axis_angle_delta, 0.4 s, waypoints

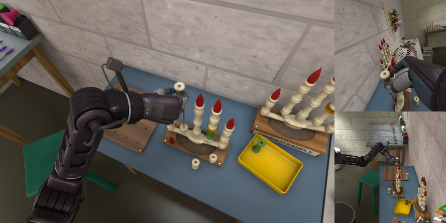R 545 -473 288, 71 -40 -57, -49 -87 0, 5, tips 13 26 104, 13 50 105, 6 38 53, -8 35 47, -18 35 42. Base. Camera 270 -460 672, 51 4 -86, -6 -100 -8

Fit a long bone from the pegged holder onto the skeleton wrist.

position: 1.0 -0.8 -0.4; rotation: -0.56 -0.41 -0.72 0.6; gripper: 0.0; thumb: 0.1 1.2 -0.4; index: 0.2 -1.2 -0.4; middle: 0.0 0.0 0.0; ring: 0.0 0.0 0.0; little: 0.0 0.0 0.0
base: 0.0 0.0 0.0
